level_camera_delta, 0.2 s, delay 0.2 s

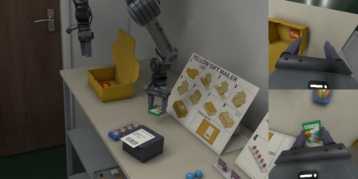R 132 793 1446, 0 100 0, -87 0 50, 54. L -228 722 1902, 11 96 -25, -39 27 88, 80. Base. Camera 863, 2 44 90, 100 -4 0

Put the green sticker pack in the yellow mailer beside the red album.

R489498501500503500497 L500500500
